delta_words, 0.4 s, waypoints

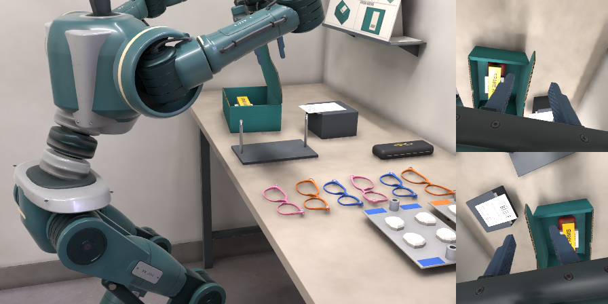R 114 256 1382, 23 97 12, -97 24 -9, 52. L 90 257 1678, 25 96 -9, 97 -24 9, 52. Base. Camera 484, 0 36 93, 100 1 0

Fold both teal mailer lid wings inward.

R right 1 ccw 1 L left 18 down 4 near 5 tipnear 6 ccw 24 B500500500
